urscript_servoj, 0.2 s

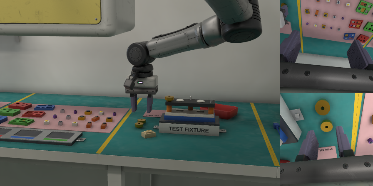R joints 67 26 -98 90 68 -73 71, 494 -90 54, 0 0 -100, 2 100 0, 38. L joints 82 34 -82 116 85 -96 80, 448 107 295, 0 0 -100, 0 100 0, 94. Torso joints 401. Base. Camera -658 -294 369, 96 18 -22, 18 -98 0
servoj([1.1673, 0.4454, -1.7179, 1.5757, 1.1913, -1.2686, 1.2321]) # right
rq_move(153) # right
servoj([1.4236, 0.6018, -1.4239, 2.0190, 1.4887, -1.6796, 1.4043]) # left
rq_move(0) # left
set_torso([0.401])
set_base([0.000, 0.000, 0.0000])

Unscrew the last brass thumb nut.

servoj([1.2072, 0.4967, -1.6913, 1.6729, 1.2162, -1.3234, 1.4306]) # right
servoj([1.4222, 0.6015, -1.4249, 2.0195, 1.4871, -1.6788, 1.4049]) # left
set_base([0.000, 0.000, -0.0001])
